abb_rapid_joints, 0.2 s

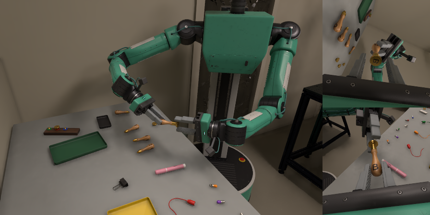R joints 34 65 -38 100 -62 53 -72, 598 -304 162, 31 81 -50, 95 -26 16, 23. L joints 45 -9 -33 58 -82 72 -155, 619 -228 163, -25 -96 -9, 20 -14 97, 44. Torso joints 666. Camera 1377 -167 642, -87 -15 -47, -17 99 0
T_ROB_R: MoveAbsJ [34.1,64.6,-38.2,99.7,-61.9,53.4,-71.8], vmax, fine, tool0;
T_ROB_R: g_MoveTo 22.8;
T_ROB_L: MoveAbsJ [44.7,-9.4,-33.3,57.6,-81.6,72.3,-155.0], vmax, fine, tool0;
T_ROB_L: g_MoveTo 43.7;
Set_torso [666.2];

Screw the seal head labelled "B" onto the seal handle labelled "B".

T_ROB_R: MoveAbsJ [34.0,64.6,-38.1,99.6,-61.8,53.4,-71.9], vmax, fine, tool0;
T_ROB_R: g_MoveTo 0.1;
T_ROB_L: MoveAbsJ [44.6,-8.9,-33.1,58.1,-81.4,72.6,-154.8], vmax, fine, tool0;
